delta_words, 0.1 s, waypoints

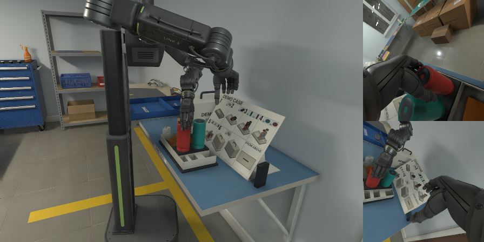R 134 175 698, 9 98 18, 45 -20 87, 72, tips 12 -3 105, 17 81 105, 3 81 105, -10 81 102, -23 82 89. L 23 375 940, 4 100 -2, 11 2 99, 76, tips 13 3 104, 18 -89 104, 3 -82 105, -10 -82 102, -23 -82 89. Base. Camera 1357, 1 36 93, 100 -3 0

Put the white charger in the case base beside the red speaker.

R right 0 close 1t500500500i500500500m500500500r500500500l500500500 L up 7 away 1 tipaway 0 close 2t500500500i500505501m500501500r500500500l500501500
